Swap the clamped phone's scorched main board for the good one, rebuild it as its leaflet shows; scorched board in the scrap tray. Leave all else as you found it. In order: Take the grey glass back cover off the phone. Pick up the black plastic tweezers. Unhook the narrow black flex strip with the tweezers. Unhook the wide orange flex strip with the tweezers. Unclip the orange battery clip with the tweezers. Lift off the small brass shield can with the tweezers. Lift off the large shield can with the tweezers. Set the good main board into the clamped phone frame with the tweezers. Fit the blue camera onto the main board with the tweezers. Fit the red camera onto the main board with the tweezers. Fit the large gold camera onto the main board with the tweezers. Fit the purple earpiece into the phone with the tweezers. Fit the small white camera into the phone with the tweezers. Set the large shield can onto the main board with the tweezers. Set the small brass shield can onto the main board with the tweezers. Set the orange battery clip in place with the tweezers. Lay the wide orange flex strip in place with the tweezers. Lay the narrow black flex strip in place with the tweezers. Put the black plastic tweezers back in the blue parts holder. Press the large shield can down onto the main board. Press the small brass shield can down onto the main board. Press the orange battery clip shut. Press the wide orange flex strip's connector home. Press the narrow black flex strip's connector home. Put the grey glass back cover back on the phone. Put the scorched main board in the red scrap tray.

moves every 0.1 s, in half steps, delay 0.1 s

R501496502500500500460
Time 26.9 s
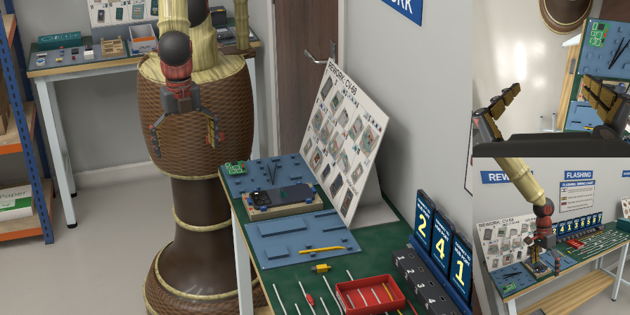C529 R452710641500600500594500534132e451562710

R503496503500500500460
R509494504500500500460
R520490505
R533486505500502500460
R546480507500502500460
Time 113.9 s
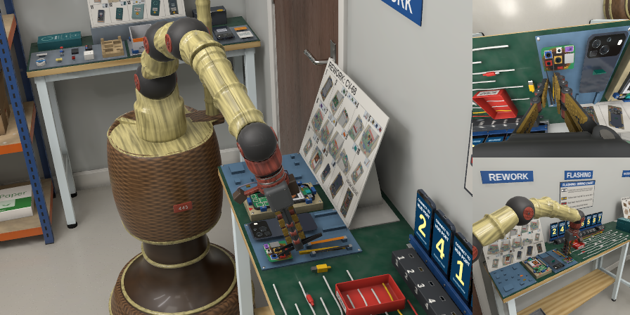C529 R517737576527596506484498599014e458643665

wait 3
R499500502
R496502501
R496504501
R496502501
hold
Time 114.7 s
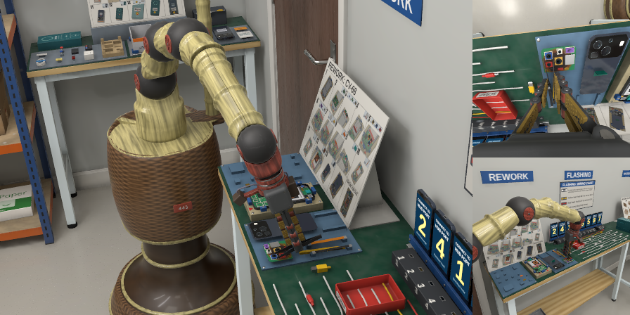C529 R517738575527596506484498599014e458643665

hold
R499496502
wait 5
R496496501500500500495
hold
R498496501499500498495
R499496502
hold
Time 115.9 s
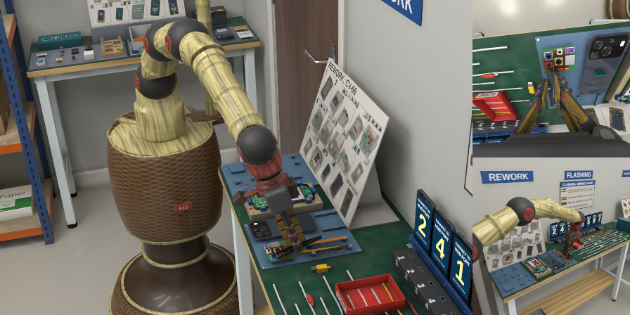C529 R517739575528596506484498599014e458643665

hold
hold
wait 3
R496492501
R497486503
R496476509499500502500
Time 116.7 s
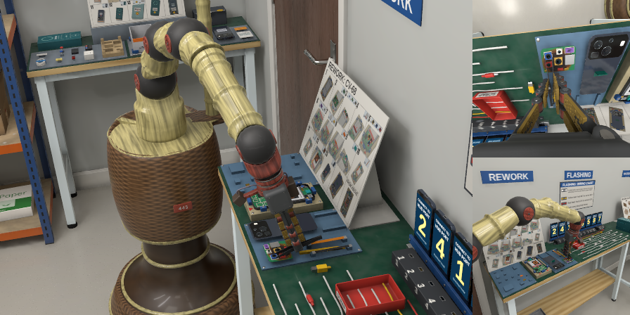C529 R517738576528596506484499599011e457643665

R496470522497500503500
R494470543495502504500
R491480567495502504500
R489488584495500506500
R486496596494500508500
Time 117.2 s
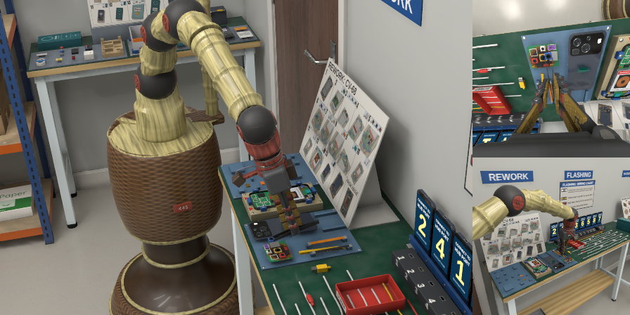C529 R516733589525597501485502599010e456629678

R488500600494500508500
R488500600493502506500
R486500596493502506500
R486500594496500507500
R487500583496500507500
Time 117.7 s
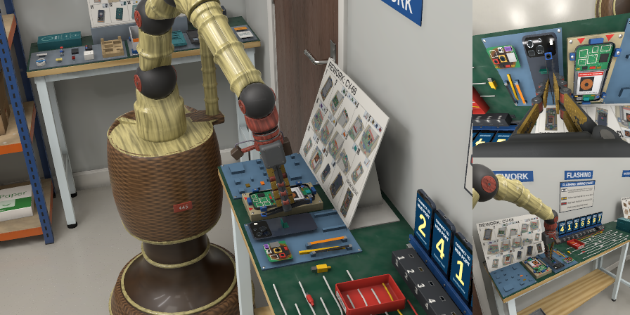C529 R513734613519598495486508599010e453617695

R492500571495500506500
R493504554497500505500
R493506540
R494508523501500502500
R496506509
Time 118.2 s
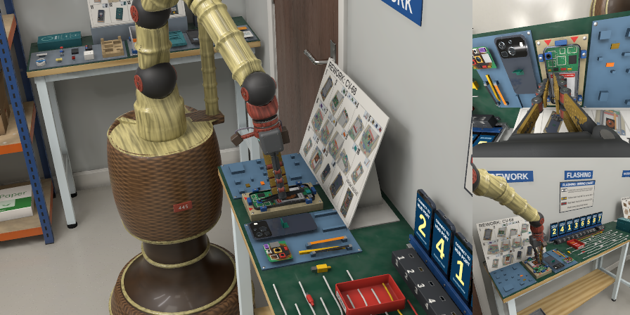C529 R511736628515598491486511598010e450611707

hold
hold
hold
hold
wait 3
R498500501500504500500
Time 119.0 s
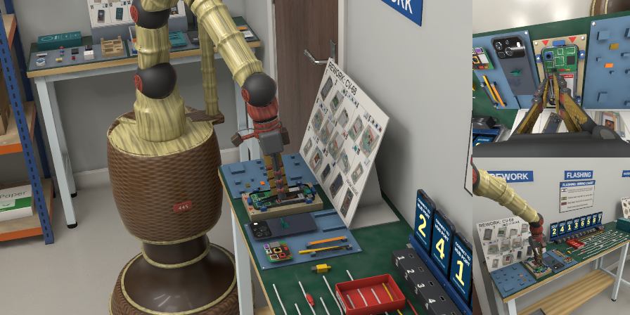C529 R511736629515599491486511598010e450611707

R498502501499506498500
R498502501
R498500501
R499500504
R502498508
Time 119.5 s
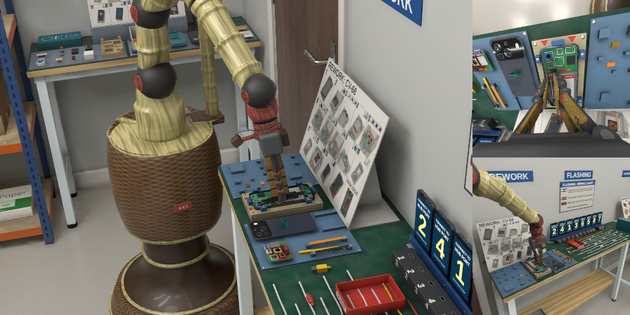C529 R511738629515598491488511599010e451612707

R501496504503500503500
R500496500509500504500
R499500496512500505500
R497500497512500505510
hold
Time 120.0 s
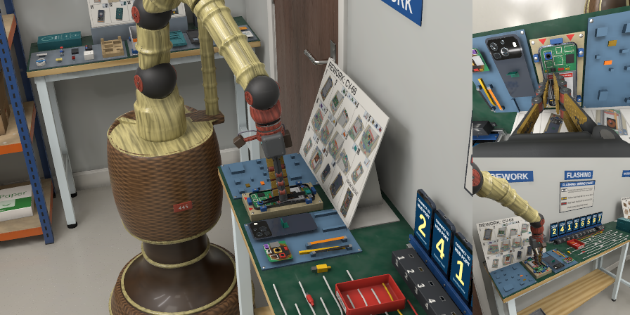C529 R512738629513599496488505599010e452613704

hold
R499494502500500500500
hold
hold
R498498501
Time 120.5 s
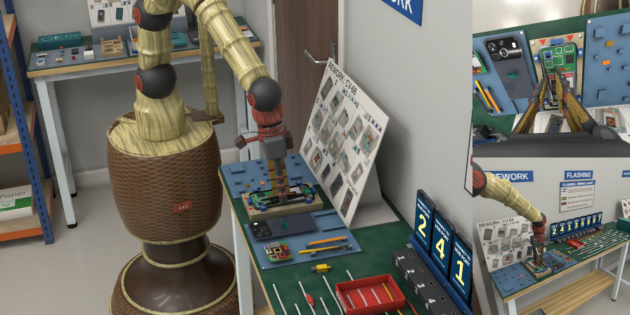C529 R512738629511599499488502599021e453614703

hold
hold
R498498501501500512500
R500498500502500522494
R502498499501500516500
hold
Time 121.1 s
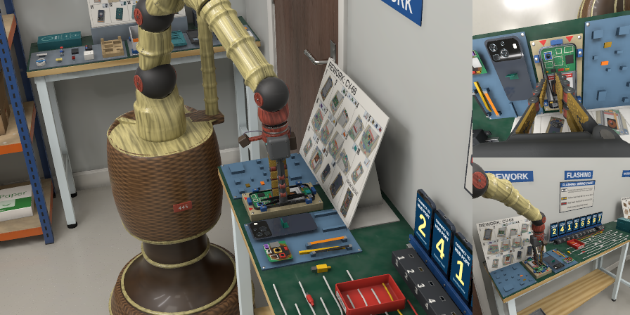C529 R512738629503600500488500599021e457615701

hold
hold
hold
hold
hold
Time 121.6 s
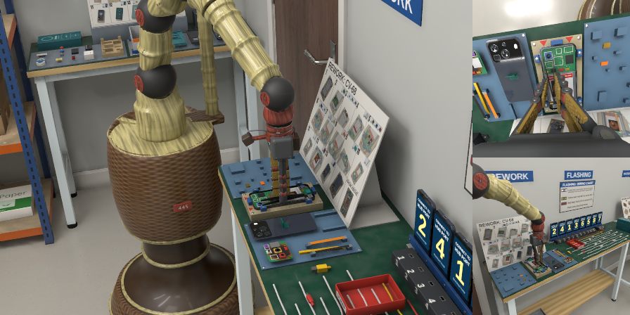C529 R512738628501600500488500599015e457616701

hold
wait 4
R499490502
R499484498
R502482479501500496500
R504484457500500494500
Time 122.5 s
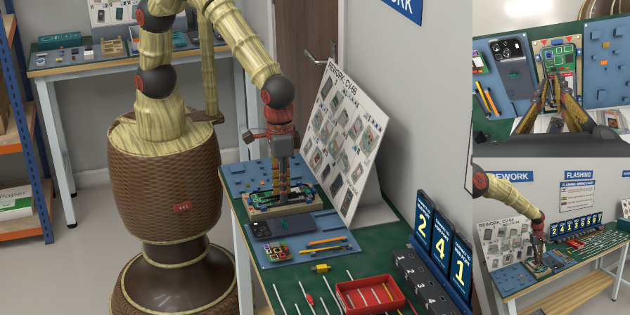C529 R513736628501600500488500599015e457615701

R510488435502498491500
R515490416501498489500
R517492401500498487500
R517490393500498485500
R518490391502498485500
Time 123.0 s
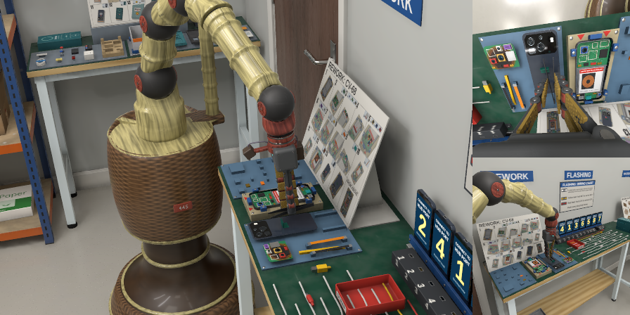C529 R517734603511599502486499599015e460625685

R517490393500498485500
R514496406500498487500
R512498421499500488500
R508506441499500490500
R505512461498500492500
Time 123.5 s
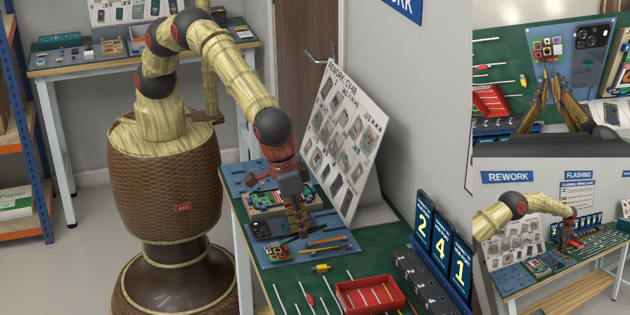C529 R521734580521598504485499599015e461638671

R503512480
R499508496499500498500
R498500501499500498500
hold
hold
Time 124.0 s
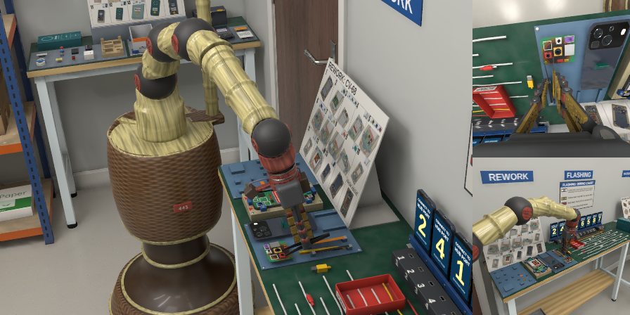C529 R522737576523597504485499599015e461644666

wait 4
R498500501499500498500
R498502501501500498500
R496504501
R496502501
hold
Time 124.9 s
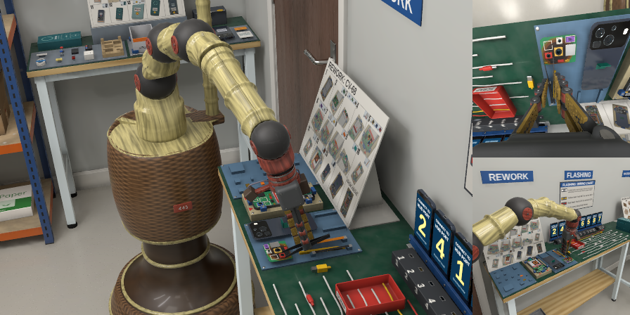C529 R522738576524597505485499599015e461644665

hold
R499496502
hold
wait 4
R497496503499500498494
hold
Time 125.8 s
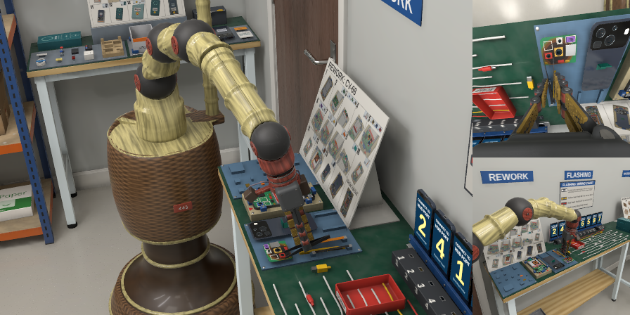C529 R522738576524597505485499599015e461644665

R496496501
hold
hold
hold
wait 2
R499492502
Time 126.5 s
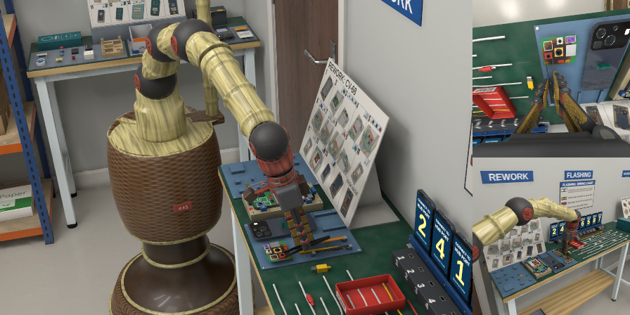C529 R522738576525597505485499599011e461644666

R497486503
R496476509499500502500
R496470522
R495472545497500503500
R491480567495502504500
